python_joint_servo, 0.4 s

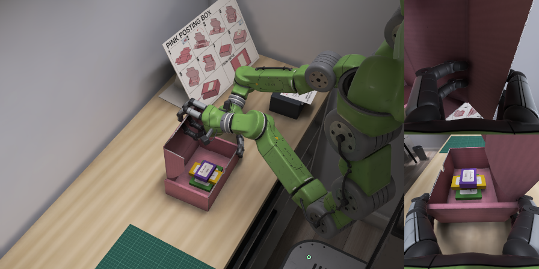R joints 4 12 40 13 94 -102 7, 519 -6 51, -6 88 -47, 100 7 0, 126, tips 19 -80 143, 18 81 141, -18 82 141, -18 -81 142. L joints -25 -18 24 101 -27 -53 -125, 594 84 223, 95 7 -31, 31 2 95, 9, tips 18 12 130, 18 -13 129, -18 -13 129, -18 12 130. Torso joints 783. Base. Camera 13 943 1287, 34 -58 -74, -86 -51 0
right.servo_j([0.065, 0.215, 0.692, 0.235, 1.632, -1.786, 0.114])
right.gripper.move(0.126)
right.move_thumb(0.019, -0.080, 0.143)
right.move_index(0.018, 0.081, 0.141)
right.move_middle(-0.018, 0.082, 0.141)
right.move_ring(-0.018, -0.081, 0.142)
left.servo_j([-0.444, -0.315, 0.420, 1.766, -0.475, -0.924, -2.180])
left.gripper.move(0.009)
left.move_thumb(0.018, 0.012, 0.130)
left.move_index(0.018, -0.013, 0.129)
left.move_middle(-0.018, -0.013, 0.129)
left.move_ring(-0.018, 0.012, 0.130)
torso.move(0.783)
base.move(0.000, 0.000, 0.000)

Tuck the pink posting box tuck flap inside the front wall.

right.servo_j([0.066, 0.220, 0.682, 0.231, 1.633, -1.788, 0.110])
right.move_thumb(0.018, -0.058, 0.149)
right.move_index(0.019, 0.048, 0.151)
right.move_middle(-0.017, 0.043, 0.151)
right.move_ring(-0.017, -0.038, 0.152)
left.servo_j([-0.395, -0.263, 0.652, 1.730, 0.060, -1.508, -2.299])
left.gripper.move(0.018)
left.move_thumb(0.018, 0.017, 0.130)
left.move_index(0.018, -0.016, 0.129)
left.move_middle(-0.018, -0.016, 0.129)
left.move_ring(-0.018, 0.017, 0.130)
